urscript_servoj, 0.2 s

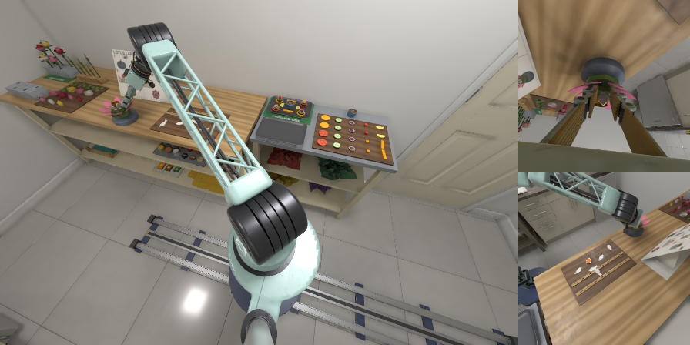R joints 38 71 45 -127 -55 -90, 1096 -545 121, 64 33 -70, -42 91 4, 32. Torso joints 166. Base. Camera 2 141 745, 18 -55 -81, -95 -31 0
servoj([0.6568, 1.2430, 0.7770, -2.2203, -0.9534, -1.5658])
rq_move(208)
set_torso([0.166])
set_base([0.000, 0.000, 0.0000])

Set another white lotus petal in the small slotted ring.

servoj([0.6652, 1.2217, 0.8022, -2.2185, -0.9569, -1.5752])
set_base([0.000, 0.000, -0.0002])
